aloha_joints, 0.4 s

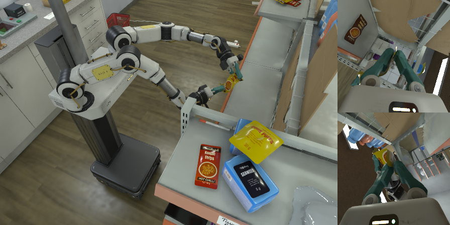R joints -34 63 -14 82 -25 -64 -42, 613 163 194, 63 77 5, -26 27 -93, 2. L joints 60 100 101 80 109 -36 56, 672 218 241, 73 -57 -38, 30 -23 93, 1. Torso joints 801. Camera 743 -625 961, -30 56 -77, 90 43 -4
[1.042, 1.753, 1.766, 1.396, 1.903, -0.635, 0.984, 0.01, -0.593, 1.091, -0.244, 1.423, -0.432, -1.119, -0.732, 0.02, 0.801]

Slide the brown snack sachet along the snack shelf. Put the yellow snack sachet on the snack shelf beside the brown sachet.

[0.886, 1.783, 1.833, 1.132, 1.968, -0.689, 0.810, 0.00, -0.550, 1.404, -0.168, 1.035, -0.249, -1.184, -0.834, 0.56, 0.801]
